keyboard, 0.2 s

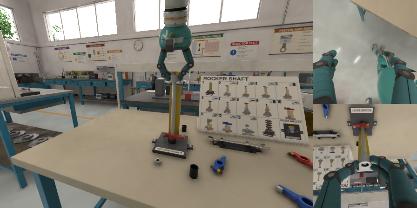R 62 7 417, 9 88 47, -97 -3 25, 23, tips 0 -21 145, 12 19 146, -12 20 147. L -366 -61 102, -1 100 0, 100 1 7, 126, tips 0 75 145, 12 -74 147, -12 -74 147. Base. Head 5 15. Camera 282, 0 26 97, 100 0 0

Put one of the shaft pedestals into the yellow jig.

R> f6 x15
